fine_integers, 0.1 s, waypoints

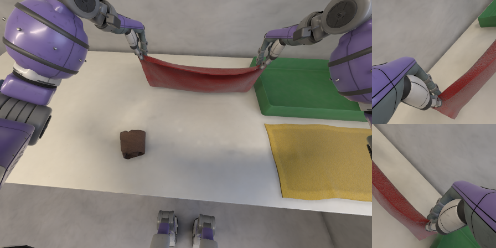R 602 -219 207, 8 3 -100, 93 34 9, 1, tips 16 38 126, 21 55 126, 9 53 126, -12 47 122. L 611 205 212, 8 -4 -100, -92 37 -9, 0, tips 15 -39 125, 22 -54 126, 4 -54 126, -13 -47 122. Base. Head 5 58. Camera 160 6 483, 53 5 -85, 9 -100 0
60177,-21911,20698,17648,25327,1123,65,1649,3840,12553,2112,5472,12628,894,5340,12603,-1242,4713,12151,61106,20541,21210,-17276,25662,-1195,0,1536,-3942,12548,2204,-5407,12633,450,-5369,12625,-1263,-4697,12172,0,0,0,883,10119

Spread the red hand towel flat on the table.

58683,-22049,19697,17650,25328,1118,0,2121,8241,9966,1866,2864,11281,480,3855,11839,-1236,4673,12117,59115,20360,20216,-17235,25653,-1059,90,2117,-8368,9949,1833,-2798,11257,469,-3873,11799,-1259,-4715,12164,34,-4,-1,1048,10049
